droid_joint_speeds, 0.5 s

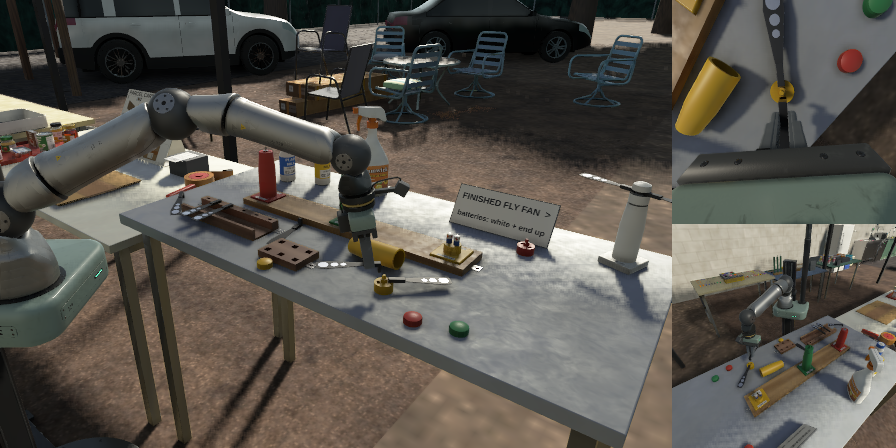R joints -20 60 -47 58 44 67 157, 755 -5 73, 17 1 -98, 5 -100 0, 11. Torso joints 500. Base. Camera 684 -920 566, 1 91 -41, 100 -1 0

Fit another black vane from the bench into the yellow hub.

[0.04, 0.18, -0.04, -0.28, -0.12, 0.21, 0.13, 0.93, 0.000, 0.000, 0.000, 0.000]
